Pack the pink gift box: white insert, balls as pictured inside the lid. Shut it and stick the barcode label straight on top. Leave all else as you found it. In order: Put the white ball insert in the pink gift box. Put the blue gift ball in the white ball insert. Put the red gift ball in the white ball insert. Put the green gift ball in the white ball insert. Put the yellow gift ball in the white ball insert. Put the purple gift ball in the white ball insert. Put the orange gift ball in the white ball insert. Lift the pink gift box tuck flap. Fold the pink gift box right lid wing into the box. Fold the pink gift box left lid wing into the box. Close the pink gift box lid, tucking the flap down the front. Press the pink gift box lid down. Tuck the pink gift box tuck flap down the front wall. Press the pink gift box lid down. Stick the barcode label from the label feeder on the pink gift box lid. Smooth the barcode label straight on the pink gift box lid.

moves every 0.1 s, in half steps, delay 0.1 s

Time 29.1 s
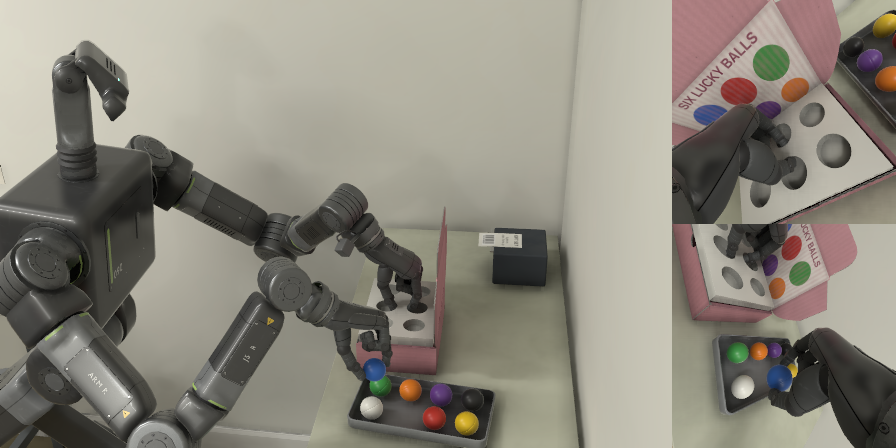C528 R503711516525595479585490552020t515523624i516570625m506545563r490542556l478542551e425721482 L518722572500600499402500518004t515466624i515438625m507455563r490458556l478458551e457718633

Rt502516496r500501500 L504558499
L509542498
L511526499
L509512498
hold
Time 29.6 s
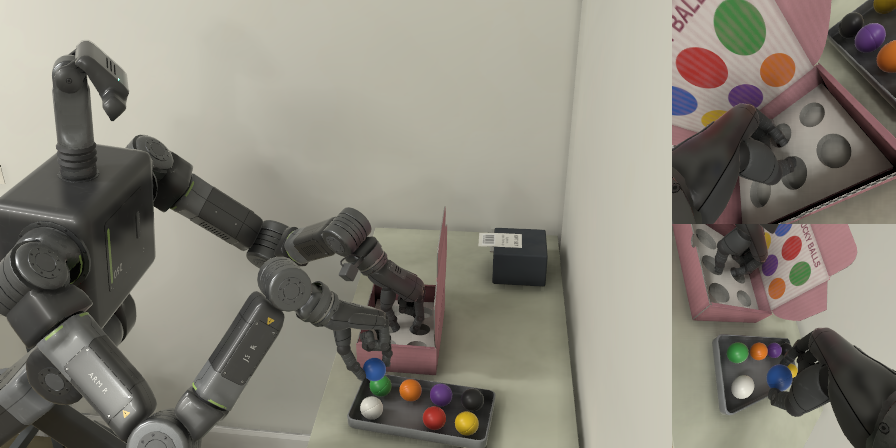C528 R503711516525595479585490552020t516523624i516570625m506545563r490543556l478542551e425721482 L519732572500600499402500517004t515466624i515438625m507455563r490458556l478458551e454721633

hold
hold
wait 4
Rt502514497i501487497 Lt500493498i501507498
Rt502512498i501489498 Lt499500500i500501500
Rt501511498i500490498 Lt500501500i500499500
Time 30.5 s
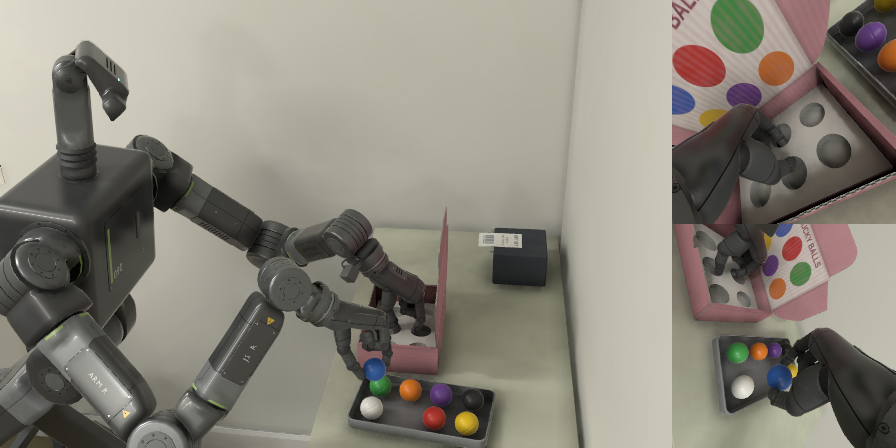C528 R503711516525595479585490552020t516523624i516570625m506545563r490543556l478542551e425721482 L520732572500600499402501518005t515466624i515438625m507455563r490458556l478458551e454721633

Rt501510498 Lt500501500i500498500
Rt500510498i501491498 Lt500502500i500498500
Rt500509498 Lt500502500i500498500
Lt500510500i500492500m500502503r500500503l501502502
Li500493500m500502505r500501504l500501503
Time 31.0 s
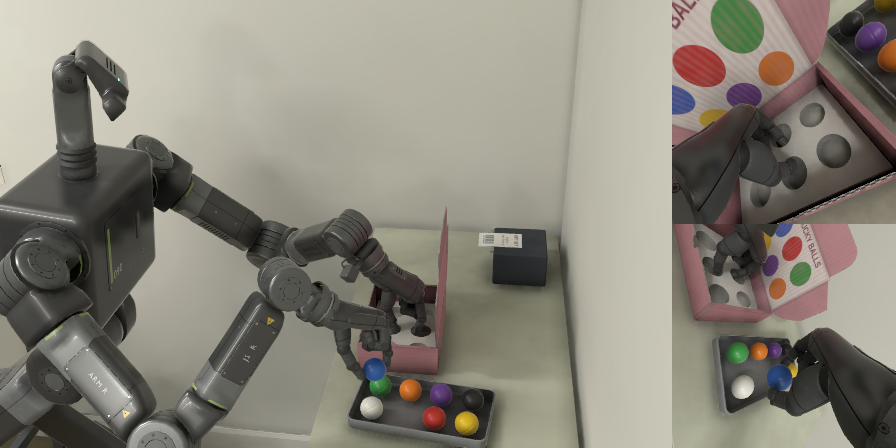C528 R503711516525595479585490552020t516523624i515571625m506545563r490543556l478542551e425721482 L520732572500600499402501517012t515471624i515433625m507456564r490458557l478458551e454721633

Ri501492498 Lm500502507r501503505l501502505
Lm500500506r500501506
L502504501m500499506
Rt500508499 Lr500499503l500500502
Lr500500502
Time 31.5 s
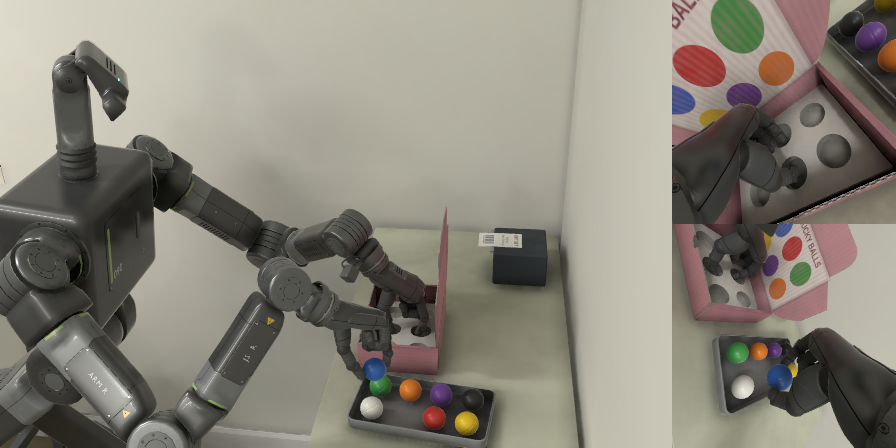C528 R503711516525595479585490552020t516523624i515571625m506545563r490543556l478542551e425721482 L519732572500600499402500518021t515478624i515428625m507457573r490460564l479460557e454721633

Lr500500502l500500502
R509502521 L502488501
R522502558 L502460501
R533502592e548474544 L506444508492496500500t501495500i500504500l501501501
R538502605e554454531 L509448521479492501500
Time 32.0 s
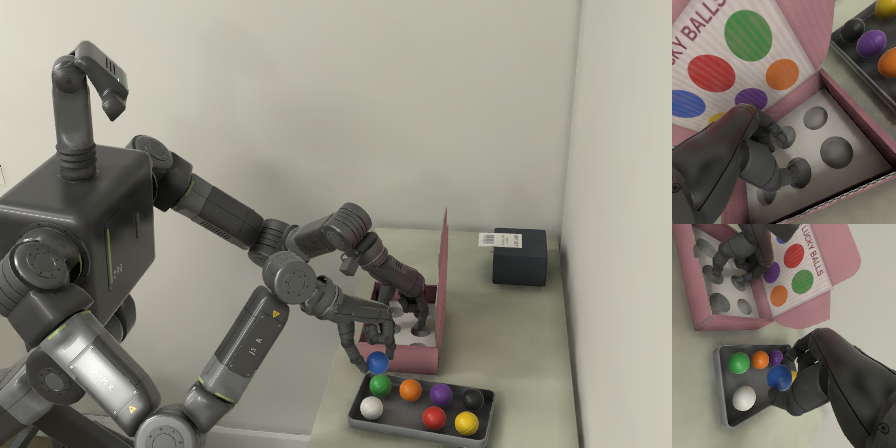C528 R507711526524595479585490552021t516522624i515571625m506545563r490543556l478542551e429719488 L520726573501600498401501517020t515477624i515428625m507456574r490460566l478461559e456719633

R536502605e556440515 L512460539467488499500i500504500
R535504602e557432513 L517464554463486498500
R535510602e552442530 L518466565461486498500t500495499i500506499m500500499r500500498l500499499
R538514599e543458555 L519466569463486500500t499500500i500501500m499500500r500500499l500499500
R537520601t499509498i501492499e536476574 L519466569463486500500t500496499i500504499m500500499r500500499l500500499
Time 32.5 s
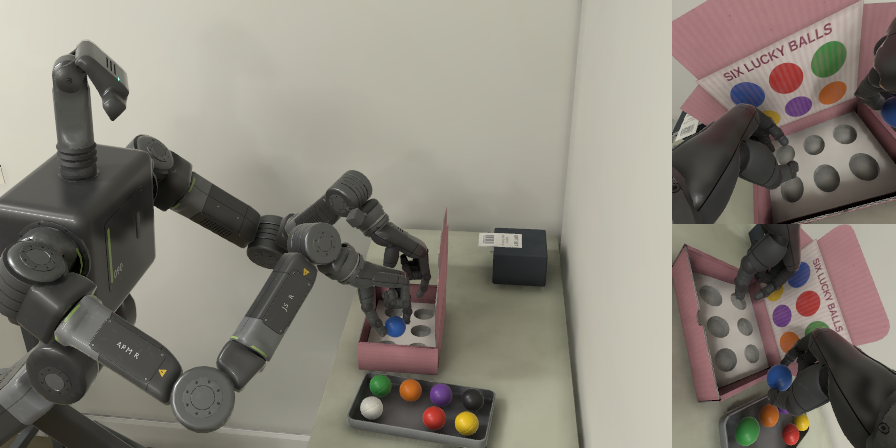C528 R515712552524595478585490552021t516522624i515571625m506545563r490543556l478542551e441707495 L523715585503595468400505505011t515471624i515435625m507456573r490460565l479461559e451722642

R537522601e530480582 L517466569461486498500t500502500i500498500m500500501r500500501l500500501e480506542
R535526601e530468574 L515468568461486498500t500497500i500503500m500500501r500500501l500501500
R536524599e533446563 L515466566461486498500t501494499i501506499m500500497r500500497l500500498
R533528592e534436552 L517468560463486498500r500500497l501500497
R533530584e527436553 L520468557463486498500t499504501i499497501m500500501r500500501l500500501
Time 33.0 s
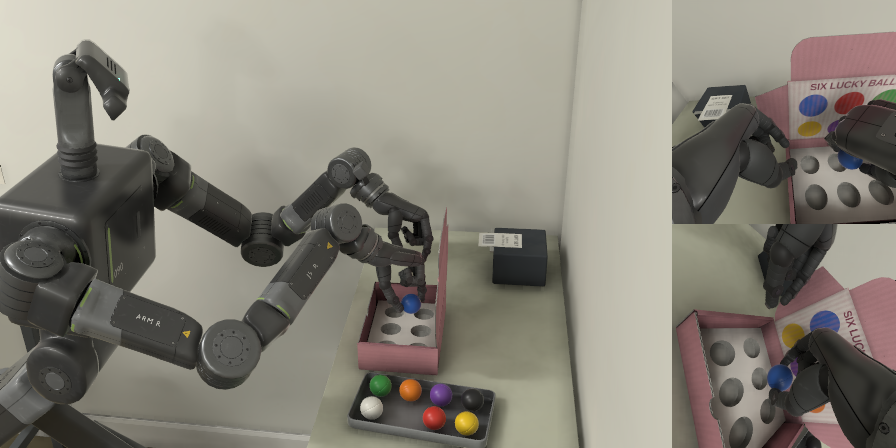C528 R524717577524595478585490552020t515523624i515571625m506545563r490543556l478542551e449698513 L527706601510579440401506491003t516466623i516440624m507456571r490460563l479461557e445725650

R531538562e519450544 L527468555463486500500t499506501m500500502r500500502l500500502
R528546534e510468525 L535468549463486500500t499506501r500500502l500500502
R521546508502500501500e506484508 L545470535463486498500m500500501r500500501
L556468515461486498500
R505510497 L549474501469488498500
